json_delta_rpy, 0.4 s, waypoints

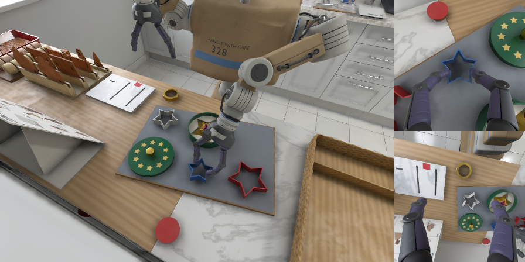R 324 -252 1099, 0 0 -100, 0 100 0, 126, tips 0 -74 146, 0 74 147. L 590 17 905, 50 -26 -83, -46 -89 0, 39, tips 0 28 146, 0 -28 146. Base. Camera 877 85 1427, -61 -19 -77, -31 95 1

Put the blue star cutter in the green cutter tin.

{"right": {"position": {"x": -0.2, "y": -0.3, "z": 0.1}, "rotation": {"roll": 0.0, "pitch": -0.1, "yaw": 0.0}}, "left": {"position": {"x": -38.6, "y": -4.6, "z": 46.8}, "rotation": {"roll": 0.1, "pitch": 0.0, "yaw": -6.2}, "grip": 0.19, "thumb": {"thumb_x": 0.0, "thumb_y": -13.1, "thumb_z": -3.8}, "index": {"index_x": 0.0, "index_y": 19.1, "index_z": -5.8}}, "base": {"forward": 0.0, "left": -0.1, "turn_left": 0.0}}
